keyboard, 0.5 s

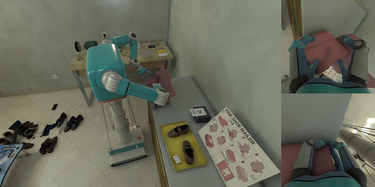R 67 1004 914, -9 98 -15, -91 -2 41, 7, tips 0 -14 121, 5 0 122, 0 6 123, -12 0 120. L 22 853 1187, 64 76 -9, 35 -18 92, 87, tips 0 51 123, 51 0 123, 0 -50 123, -51 0 123. Base. Camera 1842, -4 67 74, 100 6 0

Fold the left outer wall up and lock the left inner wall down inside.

R> x7 L> d22 f21 s39 k10 e4 j17 middle 0 -1 0
